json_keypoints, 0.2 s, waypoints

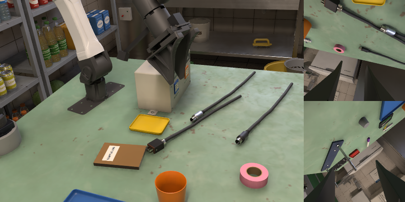R 291 -352 125, 76 35 -55, -7 89 46, 75. L 361 262 145, 64 -13 -76, 3 99 -14, 43. Camera 717 -332 482, -51 71 -50, 83 54 -8
{"right": {"points": [200.4, -393.8, 191.7, 294.8, -394.2, 103.7, 288.0, -310.0, 147.3]}, "left": {"points": [284.8, 277.5, 236.1, 362.4, 293.6, 140.6, 360.6, 231.2, 149.5]}}

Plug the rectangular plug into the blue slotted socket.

{"left": {"points": [295.9, 247.9, 225.4, 356.8, 273.9, 120.4, 368.8, 212.5, 131.4]}}
